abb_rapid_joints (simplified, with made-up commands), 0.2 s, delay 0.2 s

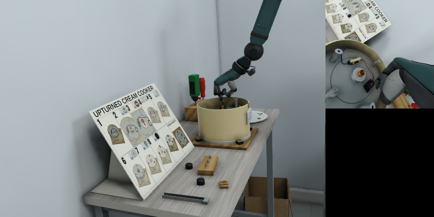R joints 78 34 125 -20 -10, 173 -502 150, -8 -11 -99, 33 -94 8, 0, tips 21 44 80, 17 48 124, 6 44 75. Torso joints 720. Base. Camera 1490 23 499, -82 -52 -25, -51 86 -10
MoveAbsJ [78.3,33.8,124.6,-20.4,-9.8], v10, fine, tool0;
g_MoveTo 0.0;
Set_thumb [20.9,43.8,80.4];
Set_index [17.4,47.6,124.2];
Set_middle [6.0,43.6,74.7];
Set_torso [719.7];
Set_base [0.0,0.0,0.0];

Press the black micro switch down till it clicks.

MoveAbsJ [78.1,35.8,124.4,-22.1,-10.1], v60, fine, tool0;
Set_index [17.3,47.6,124.8];
Set_middle [5.9,43.4,74.9];
Set_base [0.1,0.0,0.0];
